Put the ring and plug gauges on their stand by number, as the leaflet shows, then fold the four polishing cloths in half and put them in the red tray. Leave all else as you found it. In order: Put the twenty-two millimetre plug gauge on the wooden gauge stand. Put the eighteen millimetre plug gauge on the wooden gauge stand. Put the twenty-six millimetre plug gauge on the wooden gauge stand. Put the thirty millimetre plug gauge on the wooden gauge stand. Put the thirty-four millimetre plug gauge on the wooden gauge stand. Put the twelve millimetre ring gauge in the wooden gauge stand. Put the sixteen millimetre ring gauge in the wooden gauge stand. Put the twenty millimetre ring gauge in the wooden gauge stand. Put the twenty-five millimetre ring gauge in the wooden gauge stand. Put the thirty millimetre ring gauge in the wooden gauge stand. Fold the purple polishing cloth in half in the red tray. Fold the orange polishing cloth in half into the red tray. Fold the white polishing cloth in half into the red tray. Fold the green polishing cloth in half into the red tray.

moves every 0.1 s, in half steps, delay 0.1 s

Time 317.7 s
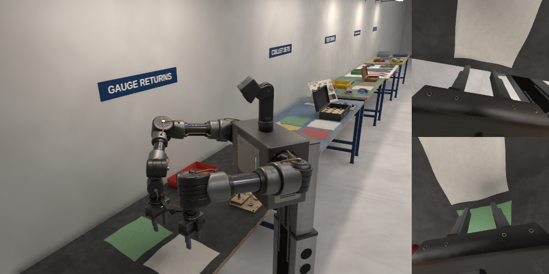C520 R434708535500600500438500422046e439608588 L473708504500600500563500578047e481612450

R500508500 L500508500
R500518500 L501518502
R502530499500498500500 L504530503500498500500
R503540501 L505540502
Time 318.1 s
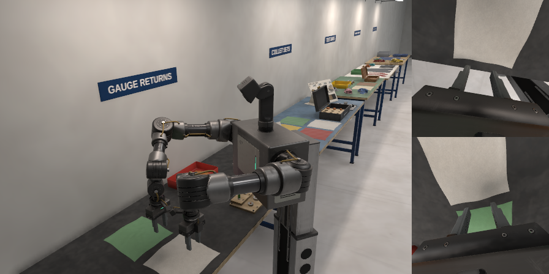C520 R434710535500600500438500422046e439609588 L473710504500600500562500578047e481614450

R504554500500498500500 L506554504500498500500
R504562500500496500500 L506562504500496500500
R504566498 L507566505500496500500
R504566500500498500500 L506566504500496500500
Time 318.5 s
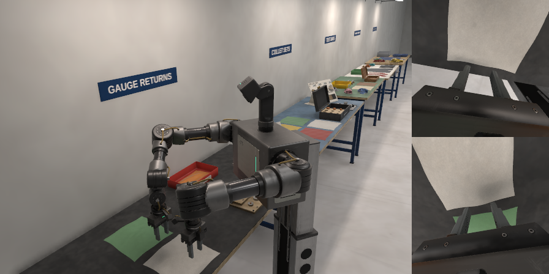C520 R434722535500600501440500420046e438617586 L474722505500600500561500580047e480623452

R504564500498498501500 L504562504e499548512
R503560501 L504560503e500540509
R503550501 L504550503
R502540499500500500500 L503540501
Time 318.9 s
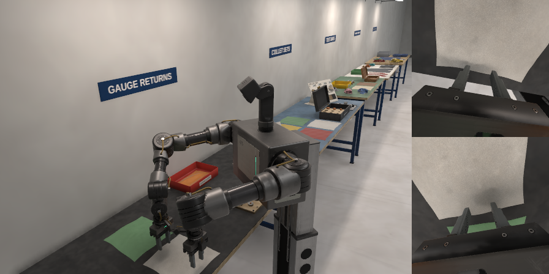C520 R435735535500600500441500420046e439628584 L475735506500600500560500580047e480633454

R501528497 L500528500
R502520499e504508494 L499520498
R500514500 L500516500
R498514501 L501514502
